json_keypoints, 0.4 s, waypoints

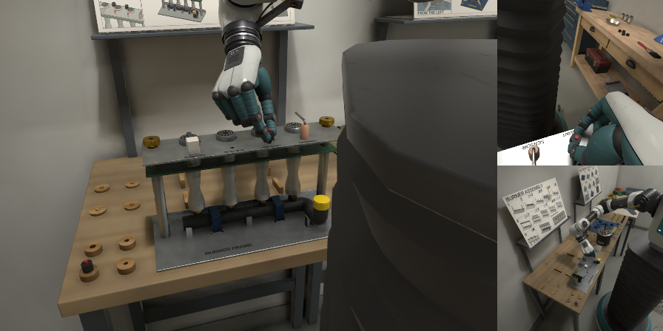R 244 -304 195, -39 9 -92, 21 98 1, 4, tips 15 32 124, 16 58 125, 7 45 63, -11 43 56, -22 41 51. Base. Camera 156 217 393, 20 -88 -44, -98 -21 -2
{"arm": {"points": [290.0, -314.2, 305.2, 241.2, -315.5, 194.9, 246.2, -291.9, 195.1], "thumb": [15.3, 32.3, 123.8], "index": [15.9, 57.7, 125.1], "middle": [6.7, 45.2, 63.0], "ring": [-10.5, 43.1, 56.1], "little": [-22.0, 41.5, 50.9]}, "base": [0.0, 0.0, 0.000]}

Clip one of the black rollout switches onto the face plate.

{"arm": {"points": [291.9, -314.3, 299.4, 241.9, -313.7, 189.8, 246.0, -294.1, 189.9], "thumb": [16.3, 45.2, 119.9], "index": [17.9, 45.1, 120.3], "middle": [6.6, 44.8, 63.3], "ring": [-9.8, 42.5, 55.8], "little": [-21.6, 41.5, 50.8]}, "base": [0.0, 0.0, -0.001]}
